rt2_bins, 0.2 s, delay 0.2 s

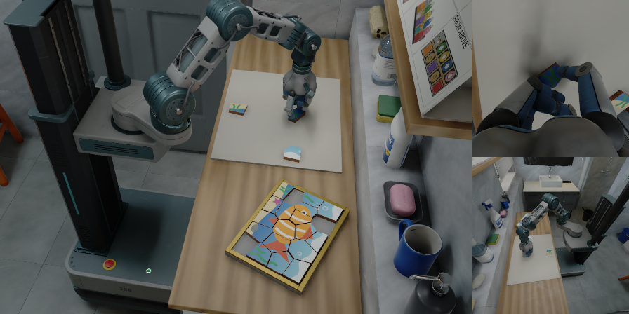R 542 183 39, 0 0 -100, -92 39 0, 0, tips 0 22 127, 29 0 159, 0 -18 94, -29 0 159. Base. Camera 537 -1071 1047, -11 70 -71, 99 17 2

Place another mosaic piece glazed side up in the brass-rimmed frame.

0 128 128 128 128 128 128 255 128 128 128 128 128 128 128 128 128 128 128 128 128 128 128
